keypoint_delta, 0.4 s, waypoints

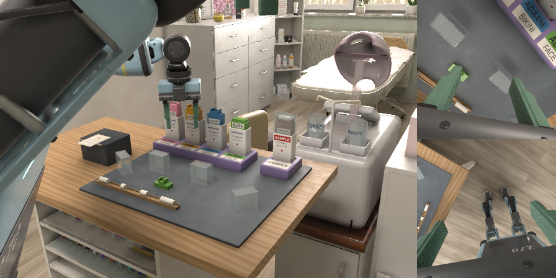R 55 28 528, 0 100 0, 17 0 -99, 110. L -86 369 1053, 0 100 1, 100 0 -1, 64. Base. Camera 534, -1 37 93, 100 4 0

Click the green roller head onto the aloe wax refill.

R500500500 L452590440488500459509499538 B500500500
